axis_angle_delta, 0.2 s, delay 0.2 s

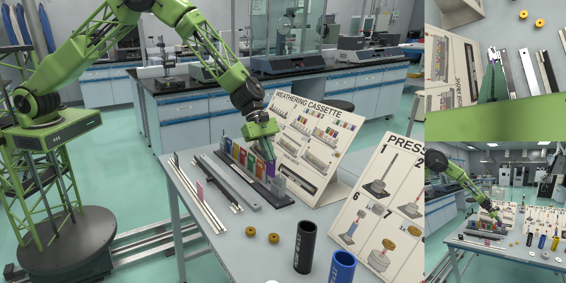R 1077 -94 117, 44 -48 -76, -74 -67 0, 2. Base. Camera 1138 -853 519, -29 87 -40, 95 30 -4

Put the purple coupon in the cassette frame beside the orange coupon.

position: 0.0 0.0 -3.6; rotation: -0.41 0.54 -0.74 0.1; gripper: 0.0
